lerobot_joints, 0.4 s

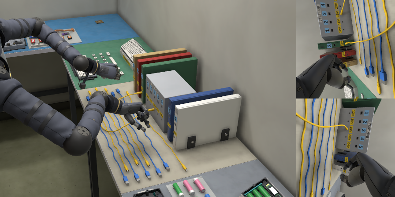R joints 53 35 -79 103 -3 -76 22, 609 -177 106, 47 -64 -61, 81 59 1, 6, tips 16 32 124, 16 62 126, 6 44 74, -10 40 66, -21 39 59. L joints 69 52 -100 106 3 -61 34, 610 286 106, 48 63 -61, -79 61 0, 7, tips 15 -31 124, 15 -63 125, 6 -43 74, -10 -40 66, -22 -39 60. Torso joints 783. Base. Camera 167 -1375 983, 31 81 -50, 94 -35 1
{"right_j1.pos": 52.9, "right_j2.pos": 34.7, "right_j3.pos": -78.8, "right_j4.pos": 102.9, "right_j5.pos": -3.1, "right_j6.pos": -76.5, "right_j7.pos": 21.9, "right_grip.pos": 6, "right_thumb_x.pos": 15.6, "right_thumb_y.pos": 31.9, "right_thumb_z.pos": 123.8, "right_index_x.pos": 15.5, "right_index_y.pos": 62.2, "right_index_z.pos": 125.8, "right_middle_x.pos": 6.3, "right_middle_y.pos": 43.8, "right_middle_z.pos": 74.4, "right_ring_x.pos": -10.0, "right_ring_y.pos": 40.3, "right_ring_z.pos": 65.7, "right_little_x.pos": -21.0, "right_little_y.pos": 39.2, "right_little_z.pos": 59.4, "left_j1.pos": 69.5, "left_j2.pos": 51.7, "left_j3.pos": -99.6, "left_j4.pos": 105.8, "left_j5.pos": 2.7, "left_j6.pos": -61.3, "left_j7.pos": 33.8, "left_grip.pos": 7, "left_thumb_x.pos": 15.2, "left_thumb_y.pos": -31.1, "left_thumb_z.pos": 123.9, "left_index_x.pos": 15.3, "left_index_y.pos": -62.5, "left_index_z.pos": 125.2, "left_middle_x.pos": 6.3, "left_middle_y.pos": -43.5, "left_middle_z.pos": 74.2, "left_ring_x.pos": -10.1, "left_ring_y.pos": -40.0, "left_ring_z.pos": 65.7, "left_little_x.pos": -21.6, "left_little_y.pos": -38.7, "left_little_z.pos": 59.9, "t1.pos": 783.0, "forward.pos": 0.0, "left.pos": 0.0, "turn_left.pos": 0.0}

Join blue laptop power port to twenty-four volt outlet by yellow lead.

{"right_j1.pos": 52.0, "right_j2.pos": 34.3, "right_j3.pos": -76.2, "right_j4.pos": 99.7, "right_j5.pos": -3.0, "right_j6.pos": -88.5, "right_j7.pos": 28.0, "right_grip.pos": 6, "right_thumb_x.pos": 16.1, "right_thumb_y.pos": 31.9, "right_thumb_z.pos": 124.2, "right_index_x.pos": 15.3, "right_index_y.pos": 62.7, "right_index_z.pos": 125.4, "right_middle_x.pos": 6.3, "right_middle_y.pos": 43.4, "right_middle_z.pos": 74.2, "right_ring_x.pos": -10.1, "right_ring_y.pos": 40.5, "right_ring_z.pos": 65.8, "right_little_x.pos": -21.3, "right_little_y.pos": 39.2, "right_little_z.pos": 58.7, "left_j1.pos": 67.5, "left_j2.pos": 48.4, "left_j3.pos": -96.7, "left_j4.pos": 102.5, "left_j5.pos": 5.8, "left_j6.pos": -76.1, "left_j7.pos": 39.1, "left_grip.pos": 8, "left_thumb_x.pos": 15.0, "left_thumb_y.pos": -30.9, "left_thumb_z.pos": 123.9, "left_index_x.pos": 15.1, "left_index_y.pos": -62.6, "left_index_z.pos": 125.1, "left_middle_x.pos": 6.3, "left_middle_y.pos": -43.4, "left_middle_z.pos": 74.2, "left_ring_x.pos": -10.2, "left_ring_y.pos": -39.9, "left_ring_z.pos": 65.7, "left_little_x.pos": -21.3, "left_little_y.pos": -38.8, "left_little_z.pos": 59.9, "t1.pos": 782.5, "forward.pos": 0.1, "left.pos": 0.0, "turn_left.pos": 0.0}
